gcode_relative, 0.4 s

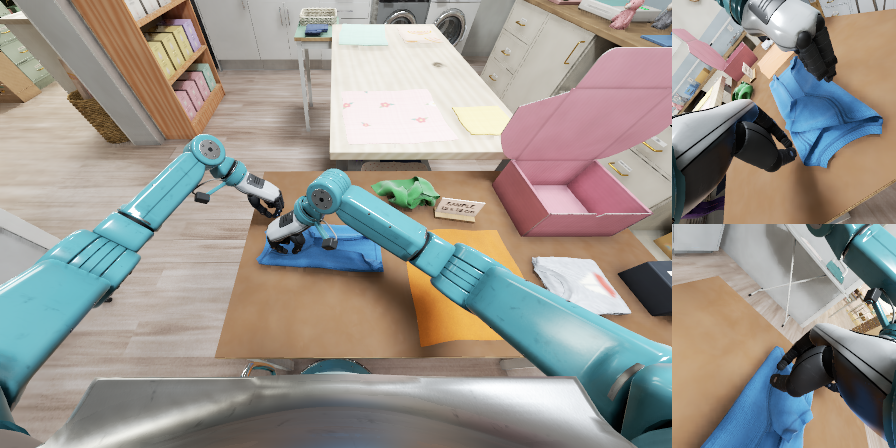R 412 116 867, 0 0 -100, 0 100 0, 1, tips 16 35 123, 16 60 124, 6 44 73. L 530 182 862, 0 0 -100, 0 100 0, 0, tips 16 -40 122, 17 -54 123, 6 -44 72. Base. Head 0 54. Camera 137 0 1364, 58 0 -81, 0 -100 0

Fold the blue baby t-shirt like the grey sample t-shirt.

T1 G91 G1 X0.6 Y47.3 Z-7.3 A0.0 B0.0 C0.0 S6.8
T1 M100 (thumb) 0.5 -0.5 -0.8
T1 M100 (index) 0.7 -0.5 -0.7
T1 M100 (middle) 0.0 0.0 0.7
T2 G91 G1 X-0.9 Y6.1 Z-5.3 A0.0 B0.0 C0.0 S5.9
